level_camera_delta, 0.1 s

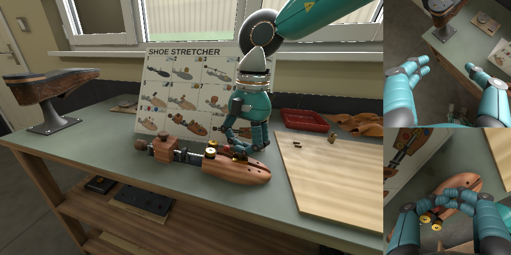R 116 213 291, 0 100 0, 61 0 -79, 0, tips 0 -4 126, 12 1 128, -12 1 128. L -395 -4 263, -23 78 58, 93 0 37, 69, tips 0 44 145, 12 -43 147, -12 -43 147. Base. Head -7 28. Camera 256, 0 46 89, 100 0 0

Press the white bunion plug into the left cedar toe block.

R501511499499500500500t500508496i500494497m500494497 L500500501500500500501t500500500i500500500m500500500 B500500500 E500500
